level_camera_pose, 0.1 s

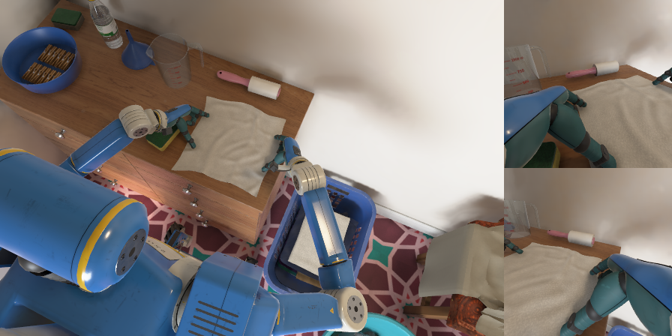R 80 981 440, -56 80 20, 34 0 94, 72, tips 17 -12 123, 16 107 123, 6 43 74. L -152 981 522, 56 81 -19, -33 0 -94, 72, tips 18 13 123, 17 -105 124, 6 -44 74. Base. Camera 1791, 2 93 37, 100 -2 0
R520745360444580520534500594072t500500500i500500500m500500500 L462745380556581481467500406072t500500500i500500500m500500500 B500500500

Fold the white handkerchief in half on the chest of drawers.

R520747360444581520534500594066t498505501i499489502 L462747380555581480467500406068t497495501i499505501
